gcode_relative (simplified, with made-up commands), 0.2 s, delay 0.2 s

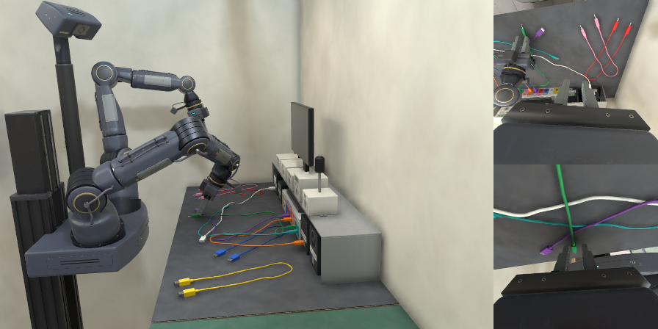R 369 91 29, -50 7 -86, -15 -99 0, 23. L 397 311 274, 30 -7 -95, 20 98 0, 24. Base. Camera 447 -1372 521, 7 97 -22, 100 -8 -4

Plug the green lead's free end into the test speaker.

T1 G91 G1 X-4.1 Y0.8 Z-3.2
